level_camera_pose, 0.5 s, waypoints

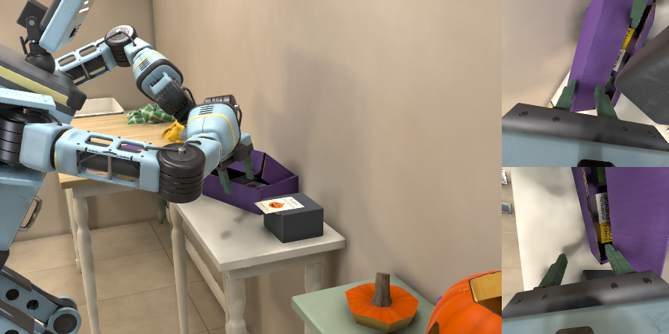R -42 490 1408, 18 97 18, 69 -26 68, 71. L -92 432 1546, 59 74 33, -49 65 -58, 36. Base. Camera 584, -1 30 95, 100 2 0
R489623602518597518569474568071 L477608636559574533451565442036 B500500500

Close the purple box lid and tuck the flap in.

R499620592503600503572496570060 L478610637554578531443561445036
